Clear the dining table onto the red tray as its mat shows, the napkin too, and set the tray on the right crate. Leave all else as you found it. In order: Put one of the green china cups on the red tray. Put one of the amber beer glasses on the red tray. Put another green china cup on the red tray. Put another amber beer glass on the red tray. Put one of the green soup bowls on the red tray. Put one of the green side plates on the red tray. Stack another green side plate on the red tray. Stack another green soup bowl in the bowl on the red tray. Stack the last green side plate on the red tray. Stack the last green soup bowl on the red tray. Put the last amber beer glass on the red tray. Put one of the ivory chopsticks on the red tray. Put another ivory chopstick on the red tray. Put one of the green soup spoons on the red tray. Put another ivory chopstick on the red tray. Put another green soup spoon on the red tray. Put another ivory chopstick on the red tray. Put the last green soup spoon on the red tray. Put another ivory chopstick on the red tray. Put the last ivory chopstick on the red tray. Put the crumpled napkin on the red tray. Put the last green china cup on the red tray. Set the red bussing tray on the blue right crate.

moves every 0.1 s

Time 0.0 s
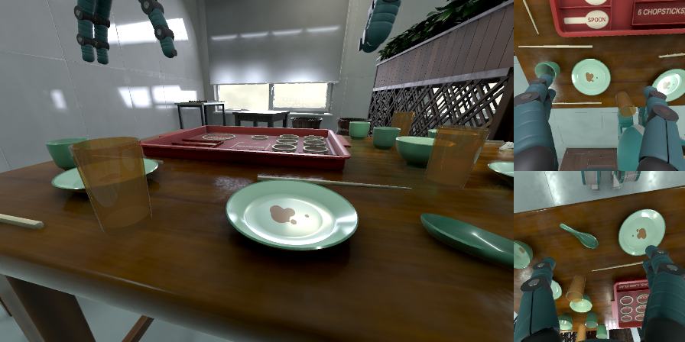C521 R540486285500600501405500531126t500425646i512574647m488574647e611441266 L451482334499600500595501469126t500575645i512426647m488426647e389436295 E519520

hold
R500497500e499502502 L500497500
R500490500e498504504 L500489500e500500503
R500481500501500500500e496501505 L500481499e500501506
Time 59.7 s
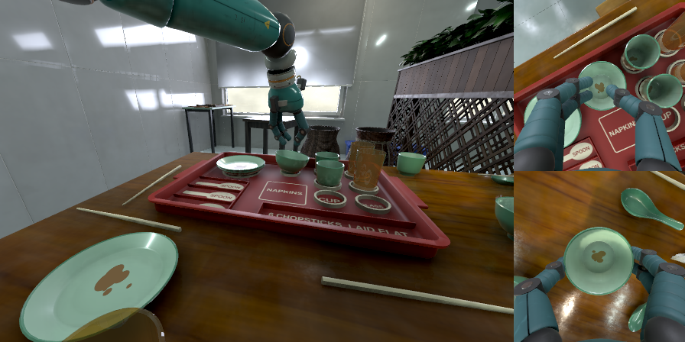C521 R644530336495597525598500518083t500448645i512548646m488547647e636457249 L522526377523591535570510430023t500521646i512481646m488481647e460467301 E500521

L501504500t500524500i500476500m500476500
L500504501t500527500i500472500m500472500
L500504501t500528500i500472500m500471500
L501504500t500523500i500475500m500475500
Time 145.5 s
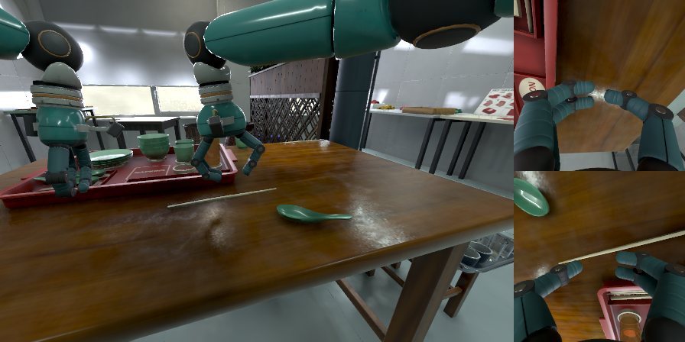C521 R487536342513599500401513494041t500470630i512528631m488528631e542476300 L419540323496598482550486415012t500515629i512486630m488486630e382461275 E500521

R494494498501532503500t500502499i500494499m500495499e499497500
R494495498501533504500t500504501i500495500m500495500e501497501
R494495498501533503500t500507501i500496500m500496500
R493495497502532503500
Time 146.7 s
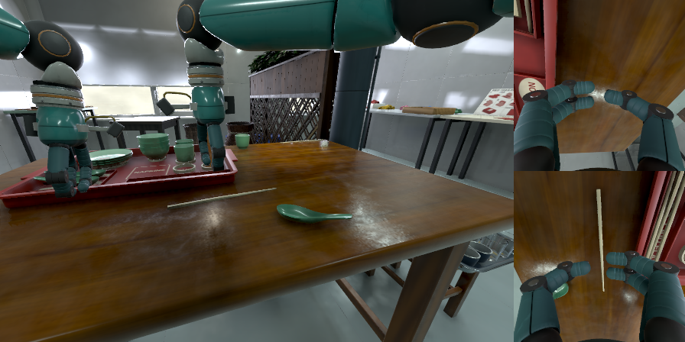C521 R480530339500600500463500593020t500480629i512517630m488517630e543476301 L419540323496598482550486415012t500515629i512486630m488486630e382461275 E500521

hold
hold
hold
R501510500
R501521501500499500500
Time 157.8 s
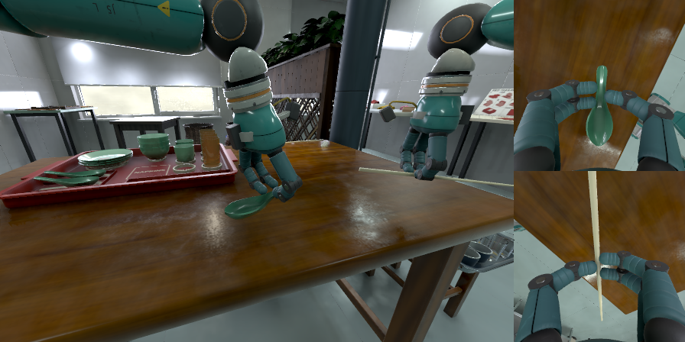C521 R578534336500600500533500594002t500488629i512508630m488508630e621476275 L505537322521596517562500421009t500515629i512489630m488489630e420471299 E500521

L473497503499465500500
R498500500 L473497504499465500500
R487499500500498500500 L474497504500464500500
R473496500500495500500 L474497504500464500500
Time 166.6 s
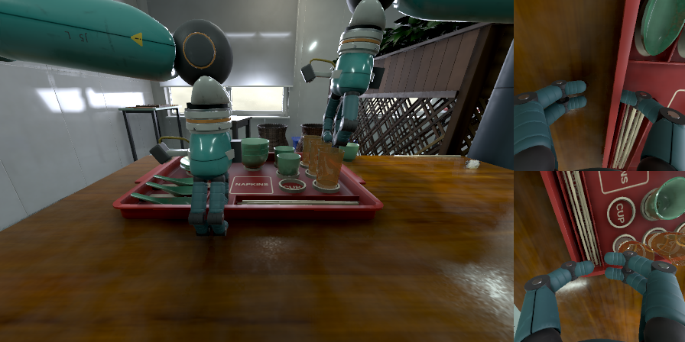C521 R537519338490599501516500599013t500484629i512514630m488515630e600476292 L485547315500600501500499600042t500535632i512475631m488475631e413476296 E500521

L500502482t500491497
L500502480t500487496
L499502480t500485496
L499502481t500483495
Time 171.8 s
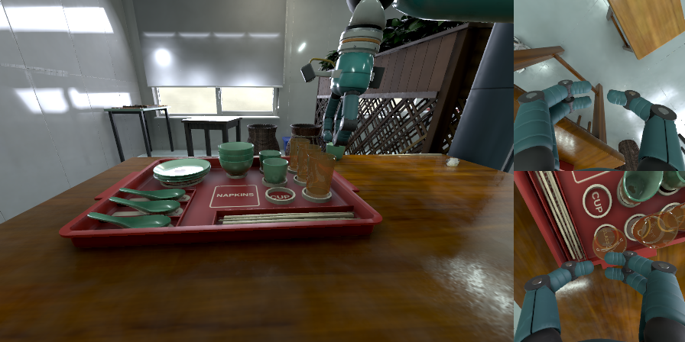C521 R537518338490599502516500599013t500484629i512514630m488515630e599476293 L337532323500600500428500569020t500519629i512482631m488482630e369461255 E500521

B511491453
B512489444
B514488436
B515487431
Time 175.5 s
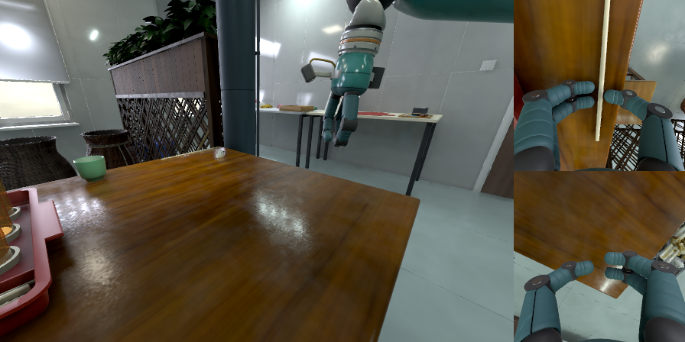C521 R537518338490599501516500599013t500484629i512514630m488515631e600476292 L339551324500600500425500567011t500515629i512486631m488486631e372470261 E500521

Li500505500m500505500
L500500500t500497500i500505500m500505500
Lt500497500i500505500m500505500
Lt500496500i500505500m500505500
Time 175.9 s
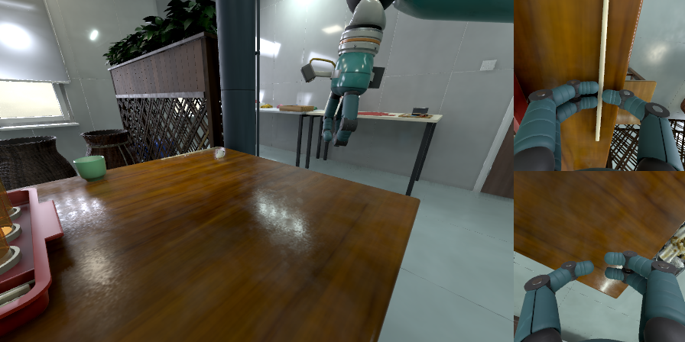C521 R537518338490599502516500599013t500484629i512514630m488515630e600476292 L339551324500600500425500567003t500512630i512491631m488492631e372470261 E500521

Lt500501500i500501500m500501500
Lt500499499i500501499m500501499
Lt500498497i500502498m500502498
hold
Lt500496498m500503499
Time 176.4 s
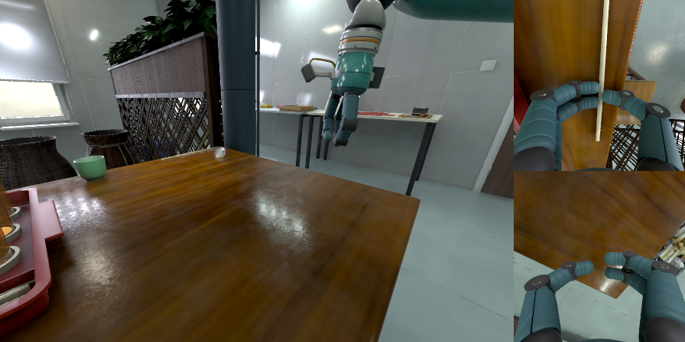C521 R537518338490599502516500599013t500484629i512514630m488515630e601476292 L339551324500600500426500567002t500512629i512492630m488492630e372470261 E500521

L500499500
L500495500t500497499i500502499
L499491500
L500488500m500503498
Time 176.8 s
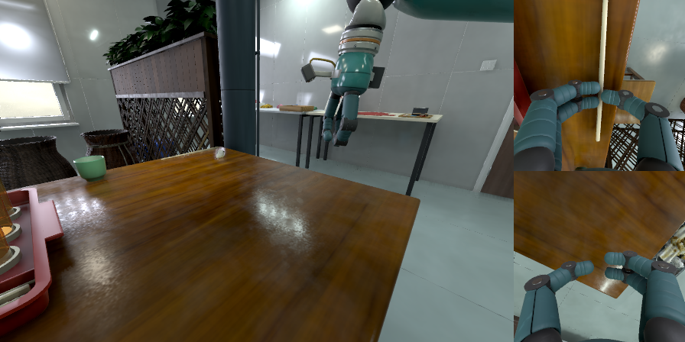C521 R537518338490599502516500599013t500484629i512514630m488515630e601476292 L339548324500600500425500567001t500511629i512493630m488493631e372469260 E500521

L500483500
L500471500
L503460500500501500500
L515454499500505500500
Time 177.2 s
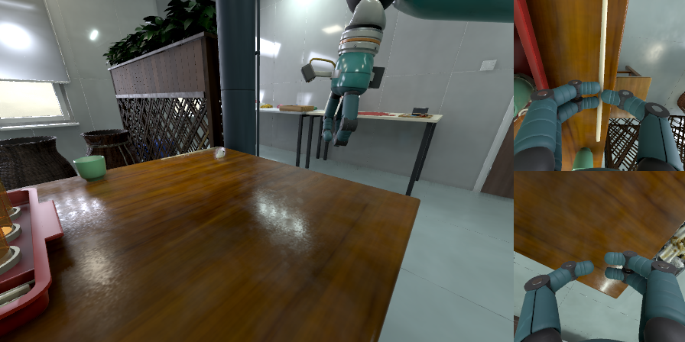C521 R537518338490599501516500599013t500484629i512514630m488515631e601476292 L341534324500600500426500568001t500511629i512493630m488493631e370463258 E500521

L530456498500510500500
L544468497500512500500
L554480496500512499500
L559486496500512499500
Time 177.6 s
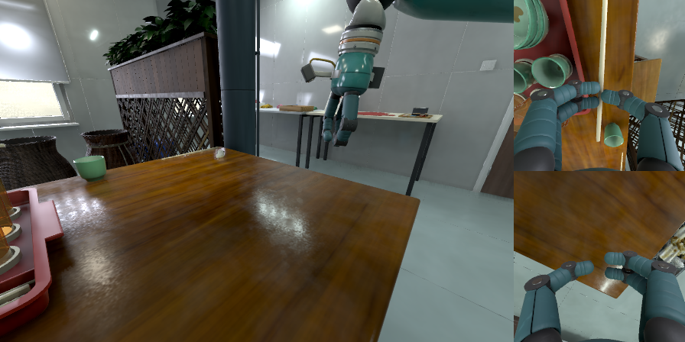C521 R537518338490599501516500599013t500484629i512514630m488515630e600476292 L361521323500600501440499580001t500511629i512493630m488493631e368454250 E500521

L560487496499512500500
L559486495499512500500
L559486495500512499500
L559486496500512499500e504496508
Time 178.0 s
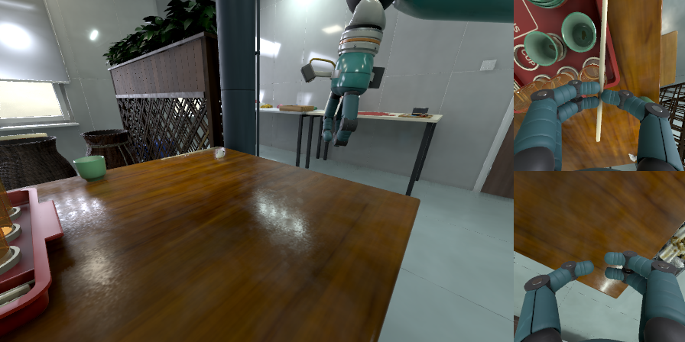C521 R537518338490599501516500599013t500484629i512514630m488515631e600476292 L387515321499600501455499589001t500511629i512493630m488493631e368451249 E500521

L559487496499513499500e506496513
L559487496499513499500
L559487495499512499500
L559486496500512499500
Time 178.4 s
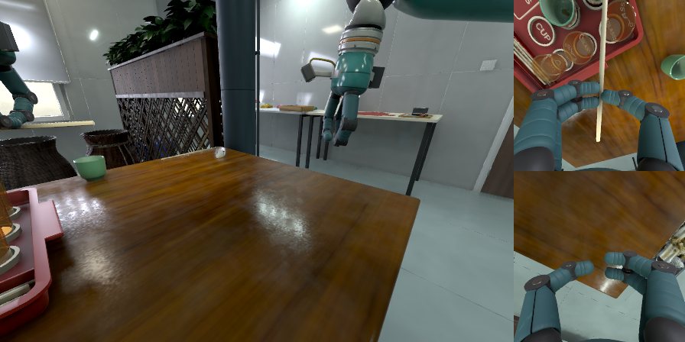C521 R537518338490599501516500599013t500484629i512514630m488515630e600476292 L413509319500600500473500596001t500511629i512493630m488493631e371450256 E500521

L559486496500512500500
L558488496500512500500
L554493496500511499500
L537507497499507499500e514503521
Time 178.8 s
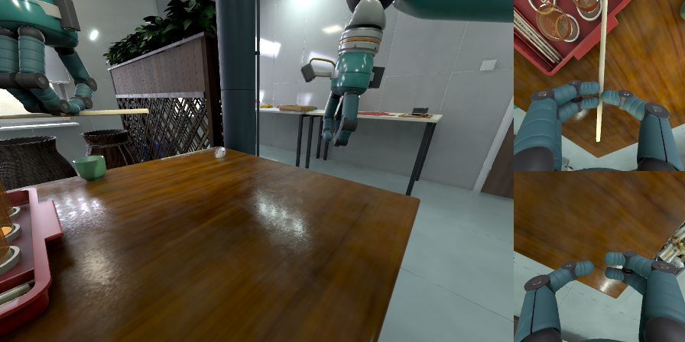C521 R537518338490599501516500599013t500484629i512514630m488515630e600476292 L437506318500600500490499599001t500511629i512493630m488493631e379452269 E500521

L518519498
L506515500
L501506500
hold
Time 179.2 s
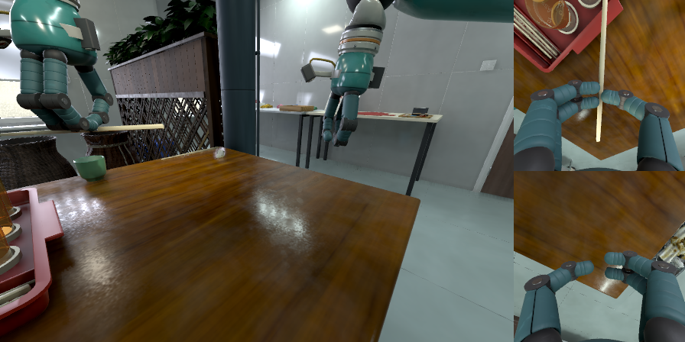C521 R537518338490599501516500599013t500484629i512514630m488515631e601476292 L440511318500600500490500600001t500511629i512493630m488493631e381453272 E500521

hold
hold
B500499503
B500497509
B500495516
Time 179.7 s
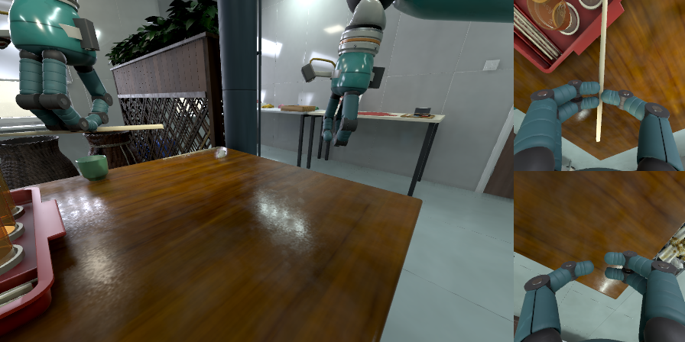C521 R537518338490599501516500599013t500484629i512514630m488515630e601476292 L440511318500600500490500600001t500511629i512493630m488493631e381453272 E500521

B500493523
B500491529
B500488535
B501486541
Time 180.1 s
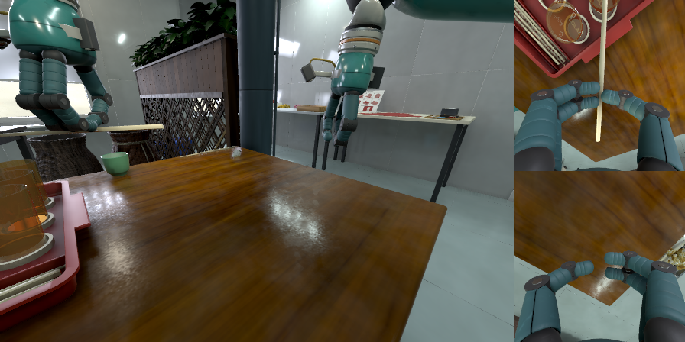C521 R537518338490599501516500599013t500484629i512514630m488515630e601476292 L440511318500600500490500600001t500511629i512493630m488493631e381453272 E500521

B501485546
B501483551
B501482557
B501480562
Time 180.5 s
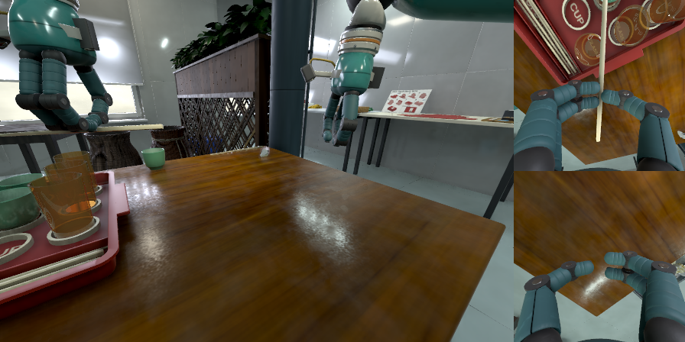C521 R537518338490599501516500599013t500484629i512514630m488515631e599476294 L440511318500600500490500600001t500511629i512493630m488493631e380453269 E500521

B501479565
B502477569
B502476573
B502475576
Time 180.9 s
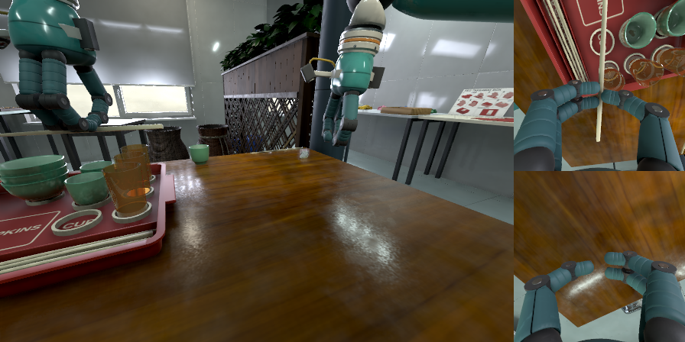C521 R537518338490599501516500599013t500484629i512514630m488515630e600476292 L440511318500600500490500600001t500511629i512493630m488493631e381453272 E500521

B502475579
B502474581
B502473582
B502473583
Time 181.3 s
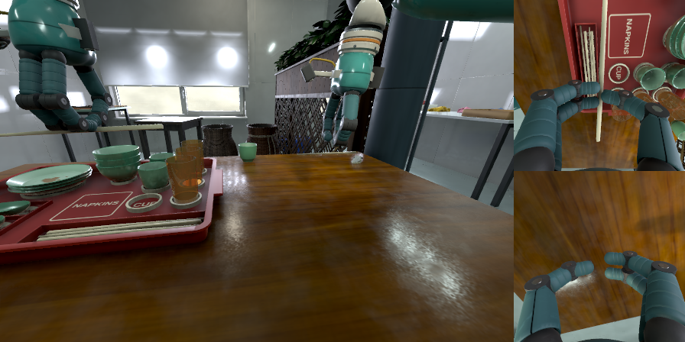C521 R537518338490599501516500599013t500484629i512514630m488515631e601476292 L440511318500600500490500600001t500511629i512493630m488493631e381453272 E500521

B502473584
B502473584
B502473583
B502473582
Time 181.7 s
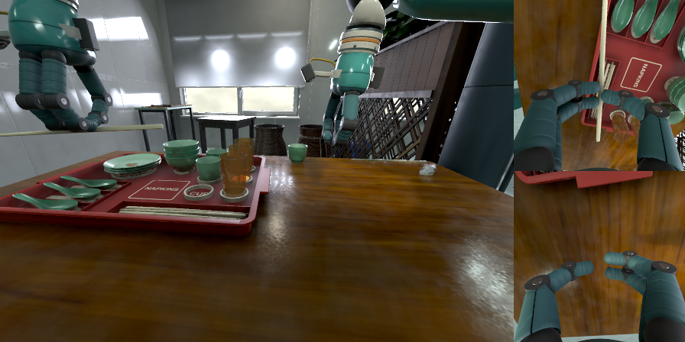C521 R537518338490599501516500599013t500484629i512514630m488515630e600476292 L440511318500600500490500600001t500511629i512493630m488493631e381453272 E500521

Li500501500m500504497 B502474581
B502474579
B502475576
B502476573
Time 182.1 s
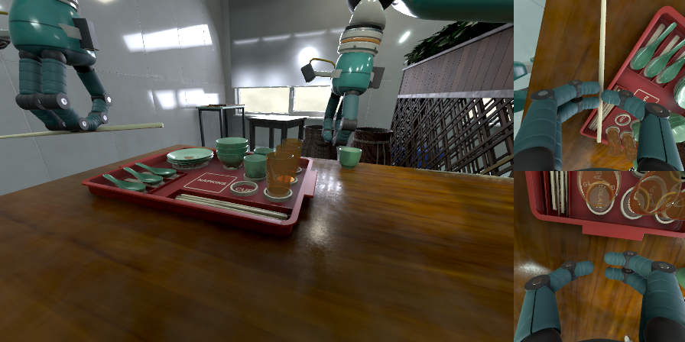C521 R537518338490599501516500599013t500484629i512514630m488515630e600476292 L440511318500600500490500600001t500511629i512493630m488493630e381453272 E500521

B502477570
B502479566
B501480561
B501482557
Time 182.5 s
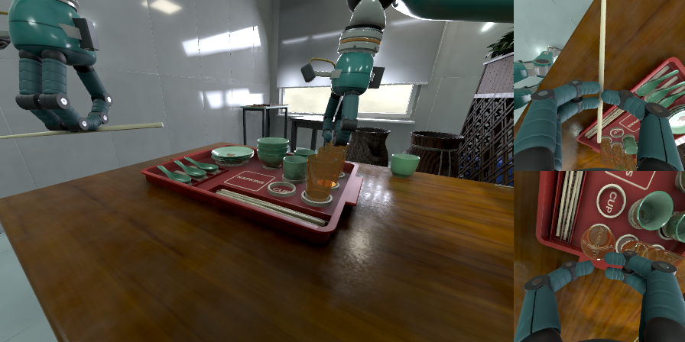C521 R537518338490599501516500599013t500484629i512514630m488515630e600476292 L440511318500600500490500600001t500511629i512493630m488493630e381453272 E500521

B501483552
B501485547
L500500501 B500487541
Lm500503499 B500489535
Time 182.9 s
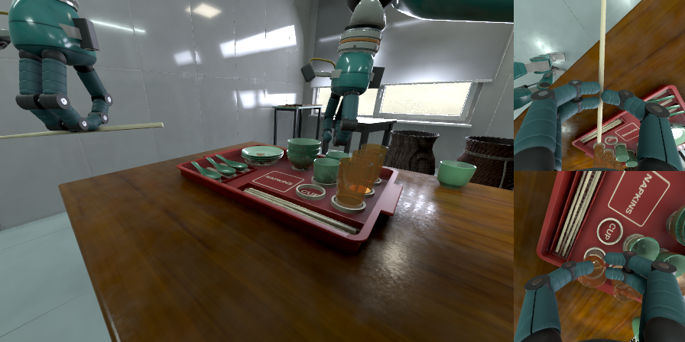C521 R537518338490599501516500599013t500484629i512514630m488515630e600476292 L440511318500600500490500600001t500511629i512493630m488493630e381453272 E500521

B500490529
B500492522
B500495516
B500497510
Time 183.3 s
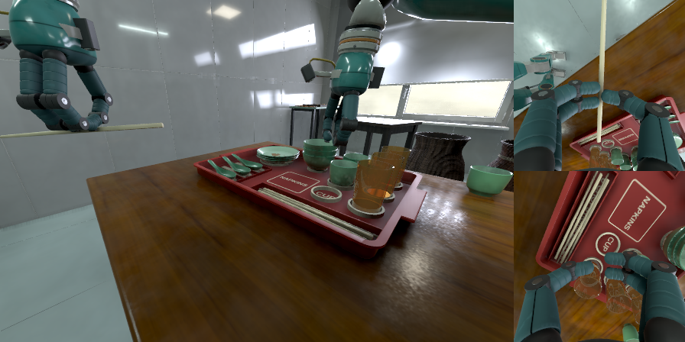C521 R537518338490599501516500599013t500484629i512514630m488515630e600476292 L440511318500600500490500600001t500511629i512493630m488493630e381453272 E500521

hold
hold
R502499500i500501500
R510494497500501500500t500497500i500504500m500503500
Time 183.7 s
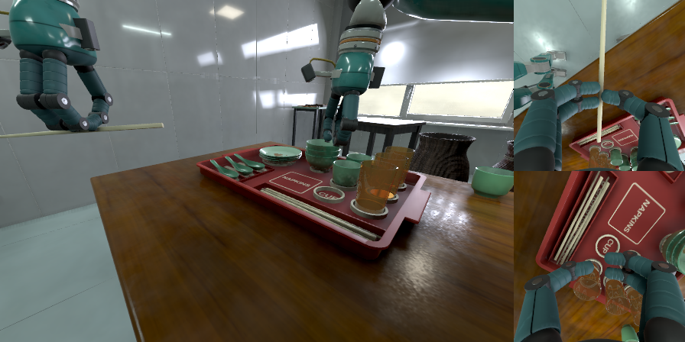C521 R537518338490599502516500599014t500484629i512515630m488515631e601476292 L440511318500600500490500600001t500511629i512493630m488493630e381453272 E500521

R522490494500503500500
R539494490500506499500m500503500
R553502486499507499500i500501500
R559506485499508499500
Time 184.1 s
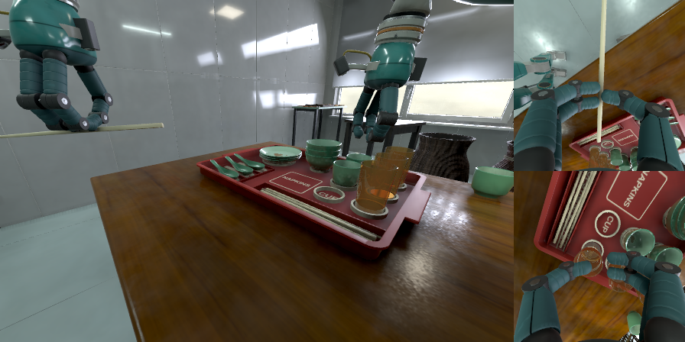C521 R553516334491600502524500597019t500481629i512518630m488518631e613474284 L440511318500600500490500600001t500511629i512493630m488493630e381454272 E500521

R559506484499508499500
R558506484500508499500
R559506485500508499500e530484461
R559506485499508498500e525481462
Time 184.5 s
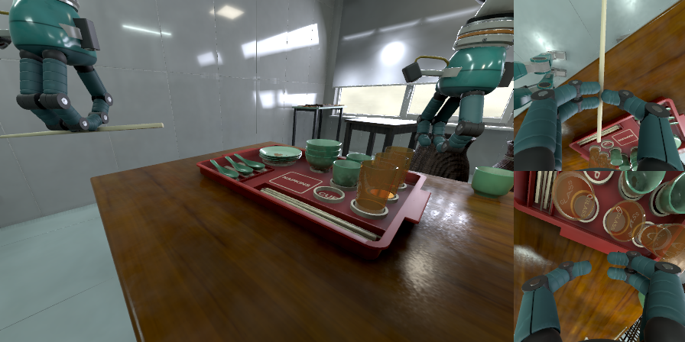C521 R576519328492600503534500594020t500481629i512518630m488518631e628469266 L440511318500600500490500600001t500511629i512493630m488493630e381454272 E500521

R559506485499508498500e521479462
R559506485499508499500
R559507484499508499500
R559506484499508499500
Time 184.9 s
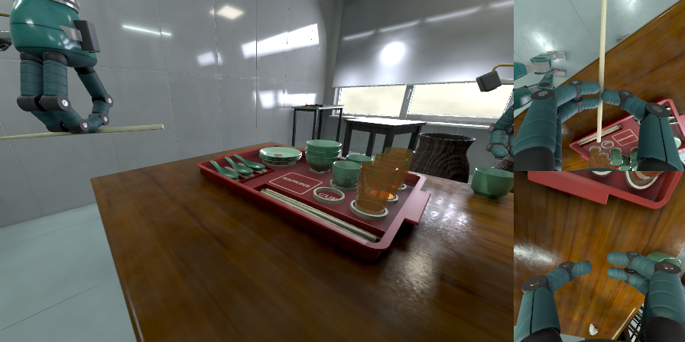C521 R605522321495600502547500588020t500481629i512518630m488518631e636460250 L440511318500600500490500600001t500511629i512493630m488493630e381454272 E500521

R559506484499508499500
R559506484500508498500
R560506484500508498500
R560506484499508498500
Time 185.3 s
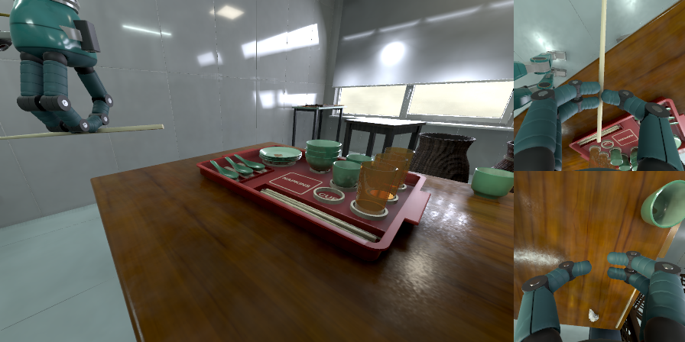C521 R632525314497600502557500582020t500481629i512518630m488518631e638452240 L440511318500600500490500600001t500511629i512493630m488493630e381454272 E500521

R559506485499508499500
R559506485499508499500
R559506484499508498500
R558506484499508498500
